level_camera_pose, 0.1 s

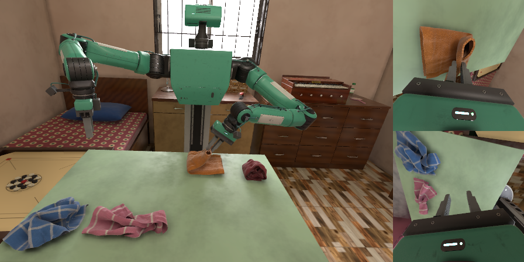R -358 315 679, 0 100 -1, -35 1 94, 40. L 79 448 831, -55 83 0, -83 -55 1, 11. Base. Camera 1320, 2 40 92, 100 -4 0
R410579420500600499465501594040 L520612458445583500417445501011 B500500500

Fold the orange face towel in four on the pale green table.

R410579420500600499465501594041 L524617458438578500422438501005
